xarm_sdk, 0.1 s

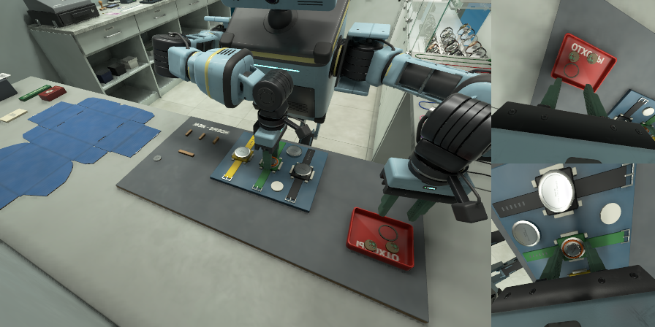R 443 102 45, 0 0 -100, 100 1 0, 41. L 523 404 88, 0 0 -100, 21 -98 0, 43. Base. Camera 869 262 493, -61 -35 -71, -45 89 -5
right.set_servo_cartesian([442.7, 101.9, 45.2, -180.0, -0.2, 90.5])
right.set_gripper_position(320)
left.set_servo_cartesian([522.8, 404.2, 88.1, -180.0, 0.2, 12.2])
left.set_gripper_position(331)
base.move(0.0, 0.0, 0.0)

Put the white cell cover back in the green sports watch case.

right.set_servo_cartesian([442.6, 101.9, 46.2, -180.1, -0.2, 90.2])
left.set_servo_cartesian([523.2, 403.9, 88.9, -180.0, 0.1, 12.2])
base.move(-0.2, -0.2, 0.0)
